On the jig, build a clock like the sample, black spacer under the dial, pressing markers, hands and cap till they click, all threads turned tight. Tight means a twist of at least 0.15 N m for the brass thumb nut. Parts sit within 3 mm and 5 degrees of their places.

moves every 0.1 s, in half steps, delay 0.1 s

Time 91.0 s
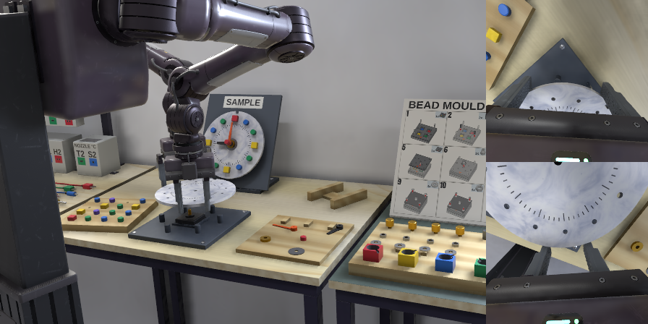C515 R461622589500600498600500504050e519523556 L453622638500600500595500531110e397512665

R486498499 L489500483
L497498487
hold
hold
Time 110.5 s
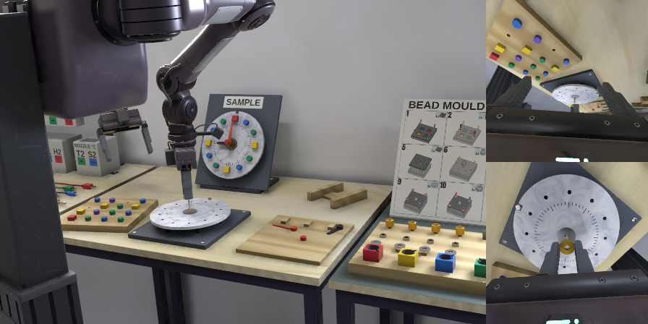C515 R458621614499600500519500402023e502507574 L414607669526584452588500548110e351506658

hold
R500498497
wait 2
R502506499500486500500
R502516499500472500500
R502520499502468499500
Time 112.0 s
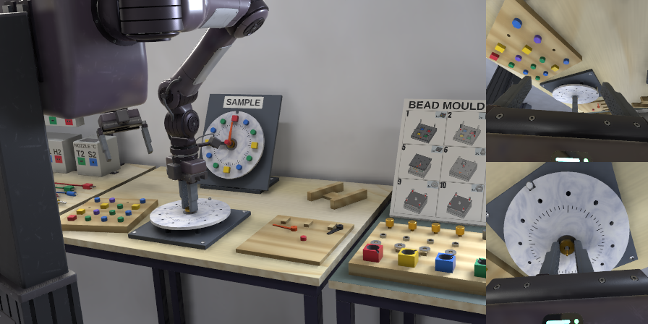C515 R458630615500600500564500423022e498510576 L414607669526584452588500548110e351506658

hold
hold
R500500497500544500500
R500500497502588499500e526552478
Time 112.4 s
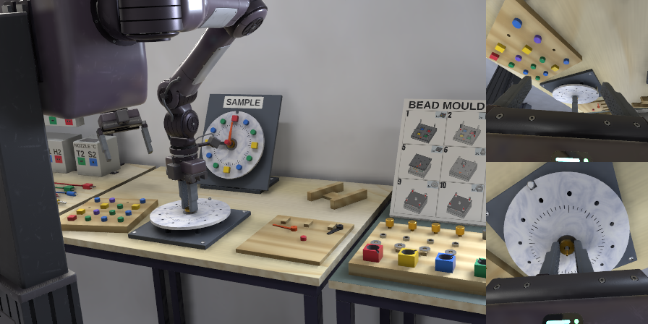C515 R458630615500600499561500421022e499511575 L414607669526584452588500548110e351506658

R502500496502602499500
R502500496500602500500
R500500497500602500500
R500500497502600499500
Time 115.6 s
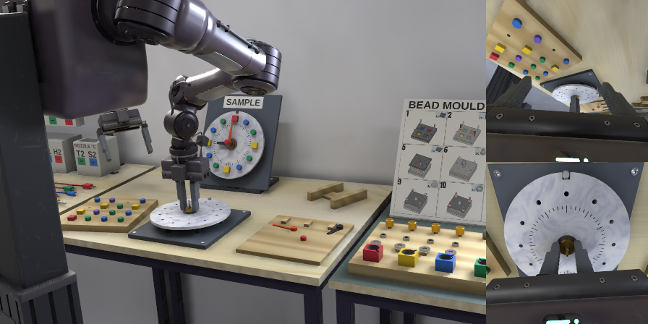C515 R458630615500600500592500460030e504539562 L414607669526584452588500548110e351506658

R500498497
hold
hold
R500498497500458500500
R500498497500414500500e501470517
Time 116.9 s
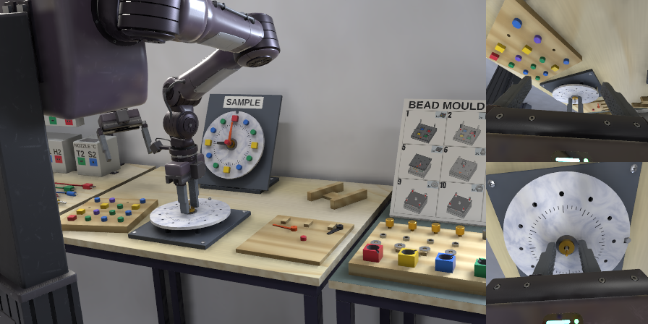C515 R458630615500600500529500596035e504523570 L414607669526584452588500548110e351506658

R500498497501398502500e493480511
R500498497501398502500e500502500
R502498496500400500500e500508497
R500500497500400500500e494502502
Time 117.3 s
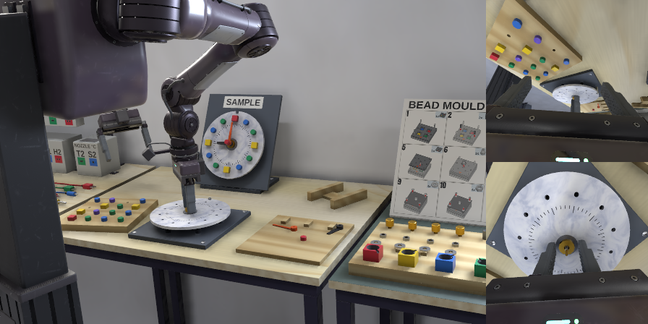C515 R459630615500600500453500588035e503521570 L414607669526584452588500548110e351506658

R500500497500398500500e494496505
R500498497500398500500e498500501
R499498496501398502500e500502500
R499498496501398502500e498500501
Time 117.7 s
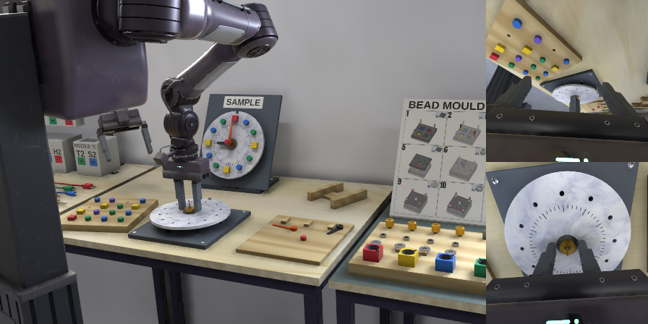C515 R458630615500600500404500529035e503520571 L414607669526584452588500548110e351506658

R500498497500398500500e497504500
R500498497500398500500e497506500
R500500497501398502500e497498503
R500500497501398502500e498498501
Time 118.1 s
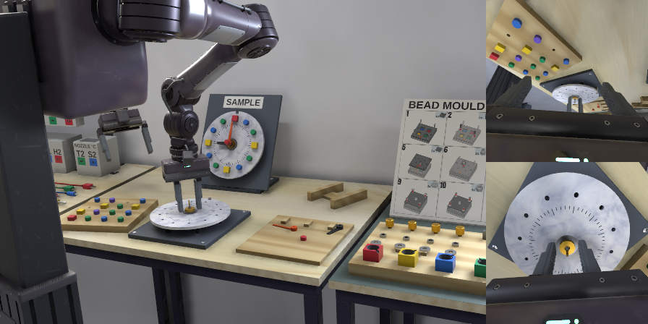C515 R459630614500600500412500453035e503520571 L414607669526584452588500548110e351506658

R500498497500400500500e495500504
R500498497500400500500e495500504
R500498497500398500500e495500504
R500498497500406500500e499508498
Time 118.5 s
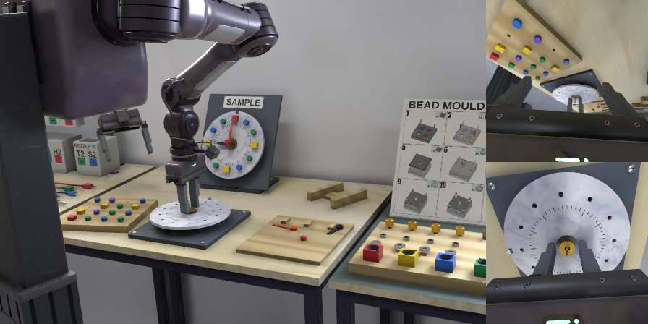C515 R459630615500600500461500408035e503520571 L414607669526584452588500548110e351506658

R500498497500442500500
R500500497501480502500
hold
R500498497500500500465
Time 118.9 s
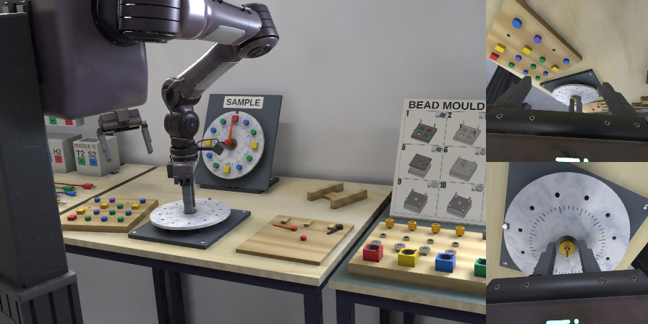C515 R459630615500600500496500400035e504521570 L414607669526584452588500548110e351506658

hold
hold
hold
hold
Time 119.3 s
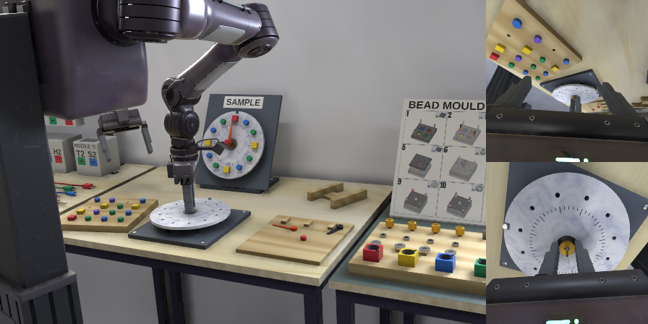C515 R459630615500600500496500400024e503520571 L414607669526584452588500548110e351506658

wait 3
R499500496500546500500
R499500496500590500500
R500500497500604500500
R500500497500604500500
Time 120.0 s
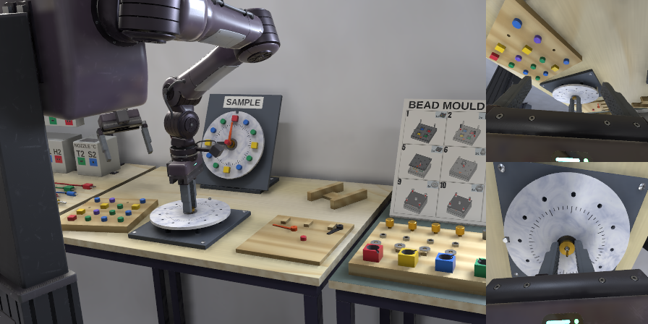C515 R459630615500600500454500411024e505526568 L414607669526584452588500548110e351506658

R500500497502604499500
R499500498502606499500
R499500498500606500500
R500500497500604500500
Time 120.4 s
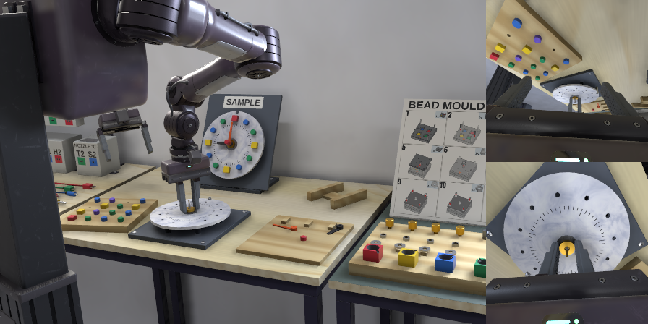C515 R458630614500600500407500462024e505532565 L414607669526584452588500548110e351506658

R502500499500604500500e493518495
R500500497500604500500e494508499
R500500497500604500500e494504502
R500500497499606498500e495500504
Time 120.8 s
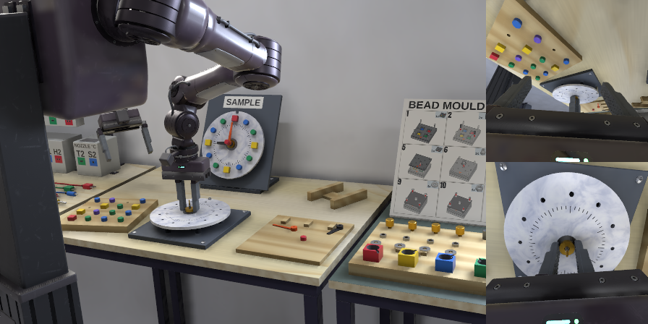C515 R458630614500600500413500549024e505537562 L414607669526584452588500548110e351506658

R500500497499606498500e494498505
R500500497500604500500e495498504
R500500497500604500500e497496505
R500500497499604498500e495502504
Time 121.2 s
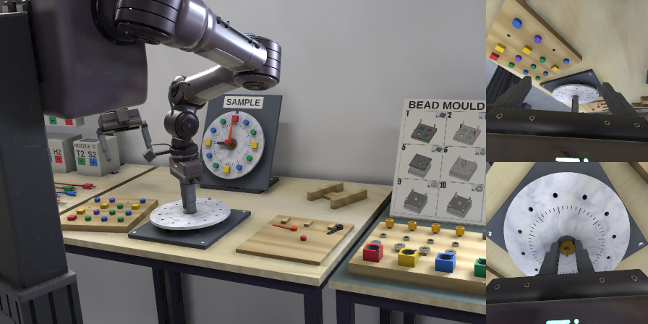C515 R458630615499600500475500597024e505536563 L414607669526584452588500548110e351506658

R500500497499604498500e494504502
R502500496500606500500e496502501
R502500496500606500500e497500503
R502500496500604500500e497496505
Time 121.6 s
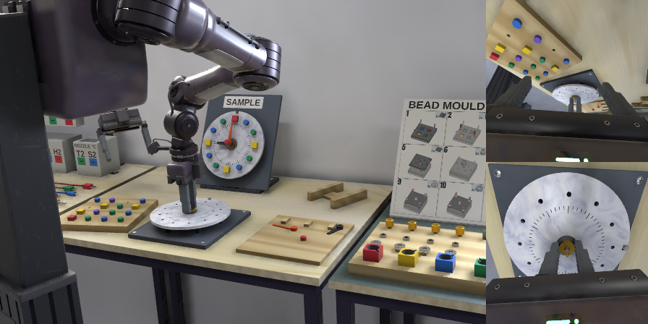C515 R458630615500600501553500585024e505537562 L414607669526584452588500548110e351506658

R502500496500604500500e496504501
R502500496498604501500e496504501
R501500494498606501500e495502504
R501500494500606500500e495500504
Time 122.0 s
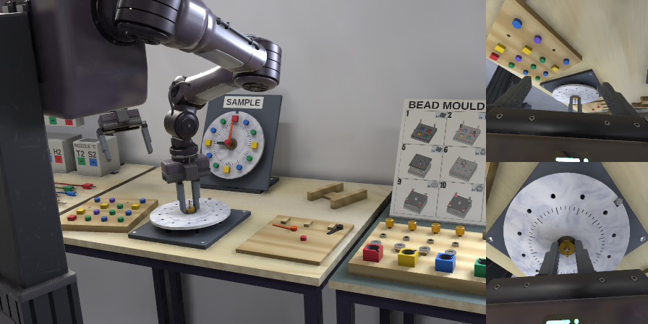C515 R458630615500600500598500521024e505537562 L414607669526584452588500548110e351506658

R499500496500604500500
R499500496500596500511
R499498496500560500500
hold
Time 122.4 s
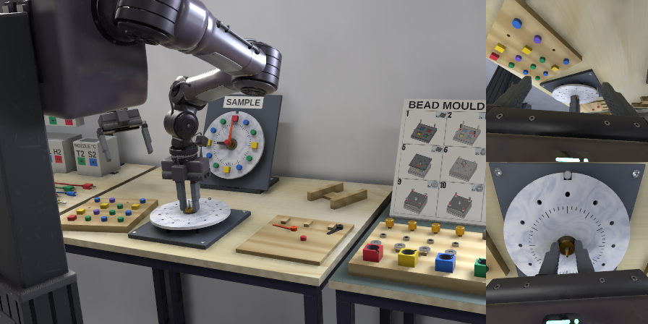C515 R458630615500600500587500450024e504540561 L415607669526584452588500548110e351506658

R500498497500504500500
hold
hold
hold
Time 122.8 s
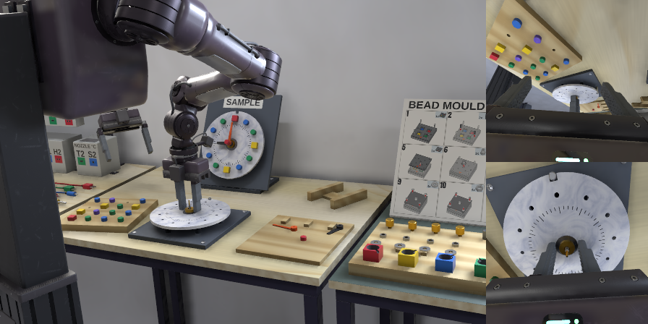C515 R459630615501600500584499446035e504541561 L414607669526584452588500548110e351506658

hold
R500500497501454502500e502482512
R500498497501410502500
R499498498500396500500
R497498497500396500500
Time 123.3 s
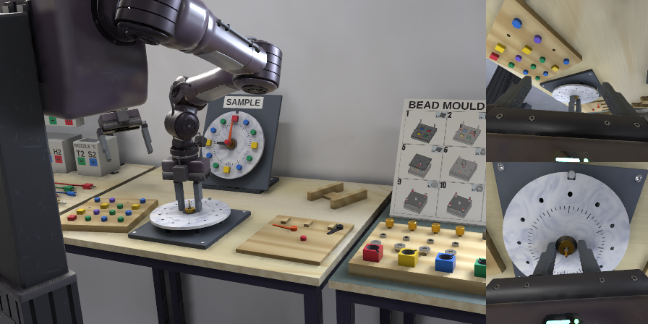C515 R459630615500600500599500487035e505536563 L414607669526584452588500548110e351506658

R499498496500394500500e498466520
R500498497500394500500
R500498497500396500500
R500498497500396500500e492466519
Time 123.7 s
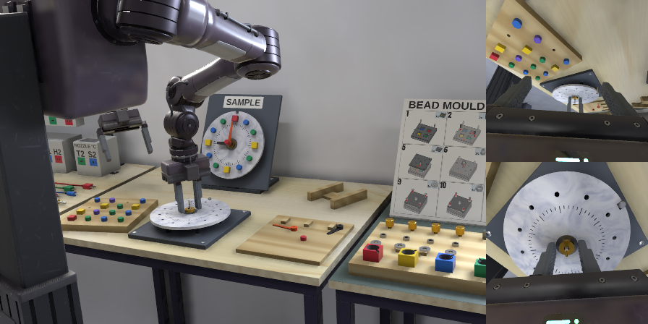C515 R458630615500600500578500563035e505529567 L414607669526584452588500548110e351506658

R500498497500396500500
R499498498500396500500e488462520
R500498497500396500500e490470516
R500498497500394500500e494486508
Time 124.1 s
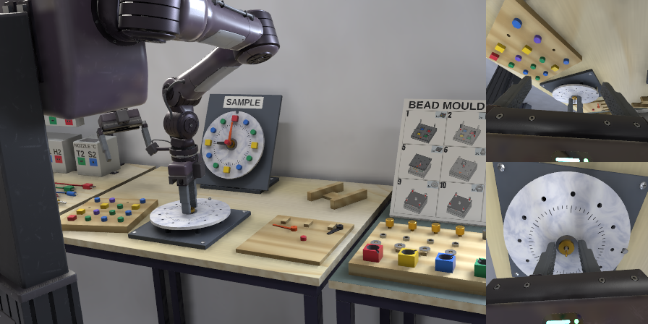C515 R458630615500600500509500600035e503521571 L414607669526584452588500548110e351506658

R499500496500394500500e495496504
R500500497501396502500e500506497
R500498497501396502500e502508496
R502498496500396500500e497500503
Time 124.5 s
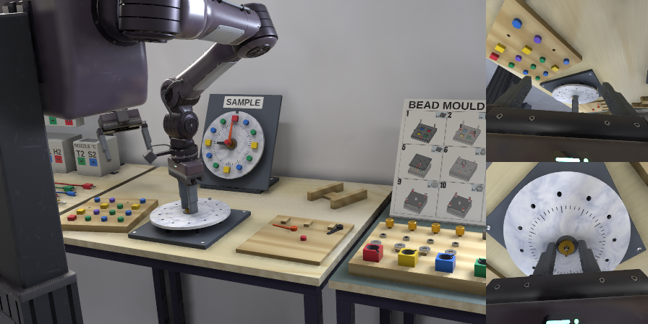C515 R458630615500600500434500575035e503521570 L414607669526584452588500548110e351506658

R499498496500396500500e495500504
R499498498500394500500e495500504
R500498497500394500500e497504500
R500498497500396500500e497504500
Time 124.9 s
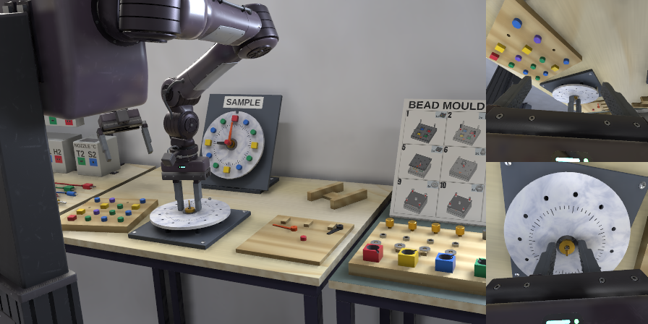C515 R458630615500600500400500504035e503521571 L414607669526584452588500548110e351506658

R500500497501396502500e497498503
R500500497501394502500e498500501
R500498497500396500500e497506500
R500498497500396500500e495498504
